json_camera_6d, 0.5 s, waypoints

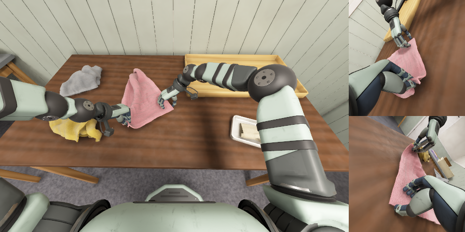R -31 -52 650, -5 58 82, -98 14 -16, 37, tips 12 14 105, 18 64 105, 3 64 105, -11 65 102. L -202 24 552, 0 58 82, -54 69 -48, 0, tips 14 -32 105, 18 -43 106, 2 -41 105, -11 -38 102. Base. Head 0 55. Camera 524, 0 -57 -82
{"right": {"position": [-0.031, -0.052, 0.650], "rotation": [0.209, 0.805, -0.556, -0.977, 0.142, -0.161], "gripper": 0.037, "thumb": [0.012, 0.014, 0.105], "index": [0.018, 0.064, 0.105], "middle": [0.003, 0.064, 0.105], "ring": [-0.011, 0.065, 0.102]}, "left": {"position": [-0.202, 0.024, 0.552], "rotation": [0.840, 0.442, -0.314, -0.542, 0.688, -0.483], "gripper": 0.000, "thumb": [0.014, -0.032, 0.105], "index": [0.018, -0.043, 0.106], "middle": [0.002, -0.041, 0.105], "ring": [-0.011, -0.038, 0.102]}, "base": [0.000, 0.000, 0.000], "head": [0.001, 0.961]}

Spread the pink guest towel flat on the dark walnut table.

{"right": {"position": [-0.032, -0.049, 0.654], "rotation": [0.209, 0.806, -0.553, -0.976, 0.137, -0.169], "gripper": 0.037, "thumb": [0.013, 0.014, 0.105], "index": [0.018, 0.064, 0.105], "middle": [0.003, 0.064, 0.105], "ring": [-0.011, 0.065, 0.102]}, "left": {"position": [-0.201, 0.024, 0.551], "rotation": [0.840, 0.442, -0.314, -0.542, 0.687, -0.484], "gripper": 0.000, "thumb": [0.018, -0.066, 0.085], "index": [0.015, -0.020, 0.093], "middle": [0.005, -0.031, 0.099], "ring": [-0.011, -0.039, 0.103]}, "base": [0.000, 0.000, 0.000], "head": [0.000, 0.961]}
